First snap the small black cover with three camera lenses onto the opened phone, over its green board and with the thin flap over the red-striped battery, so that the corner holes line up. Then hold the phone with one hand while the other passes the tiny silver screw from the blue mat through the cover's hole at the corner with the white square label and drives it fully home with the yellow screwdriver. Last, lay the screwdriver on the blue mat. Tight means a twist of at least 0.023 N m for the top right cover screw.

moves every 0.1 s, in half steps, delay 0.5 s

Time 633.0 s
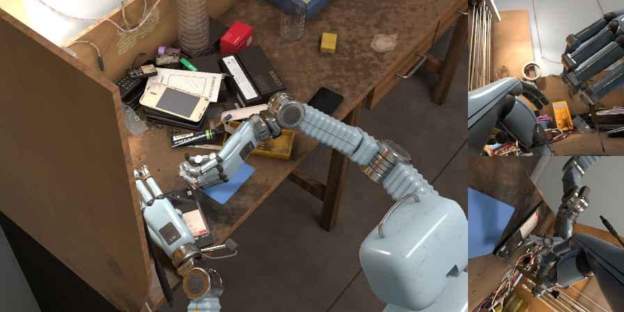C552 R474820493410524536469522408002t519579627i524598627m505596626r489609623l472611606e587836506 L457832481489559580560568458108t515470626i525345628m506345627r491437572l479439562e490860359

R500502500
R500502500
hold
hold
hold
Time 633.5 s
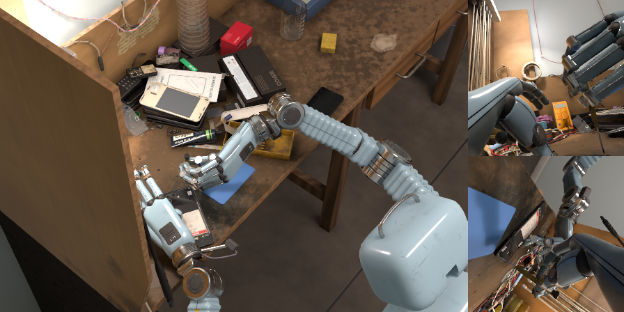C552 R474821493410523536469522408002t519579627i524598627m505596626r489609623l472611606e588836506 L457832481489559580560568458108t515470626i525345628m506345627r491437572l479439562e490861359

R500502500
hold
hold
R503502500
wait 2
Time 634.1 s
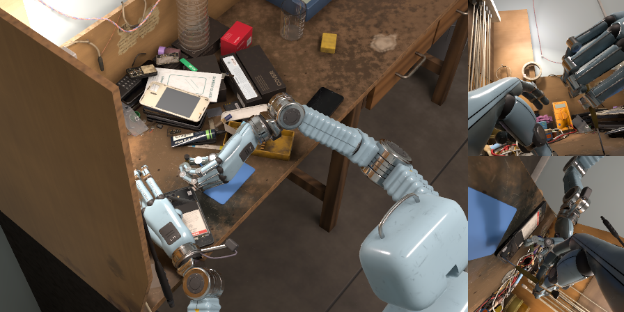C552 R474821493410523536469522408002t519579627i524598627m505596626r489609623l472611606e588837506 L457832481489559580560568458108t515470626i525345628m506345627r491437572l479439562e490861359

hold
hold
R499502501
hold
